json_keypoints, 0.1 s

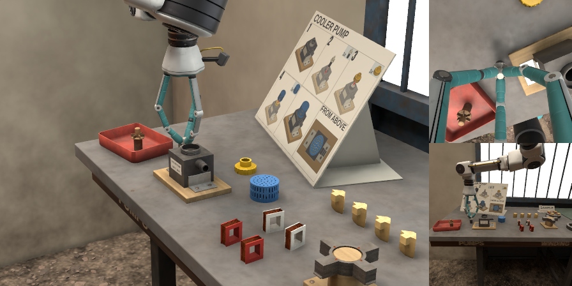R 496 -130 59, 0 0 -100, -89 -46 0, 7, tips 0 -10 199, 8 5 199, -8 5 199. Camera -300 -1288 609, 56 74 -37, 80 -60 0
{"arm": {"points": [495.4, -130.2, 179.1, 507.5, -124.0, 59.2, 483.9, -136.4, 59.1], "thumb": [0.0, -10.3, 198.5], "index": [8.4, 4.8, 199.0], "middle": [-8.0, 4.8, 199.2]}}

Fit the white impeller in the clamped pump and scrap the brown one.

{"arm": {"points": [495.3, -131.1, 226.6, 504.4, -126.4, 106.6, 486.7, -135.7, 106.6], "thumb": [0.0, -1.3, 195.4], "index": [-5.3, -3.0, 193.2], "middle": [5.7, -3.6, 193.3]}}
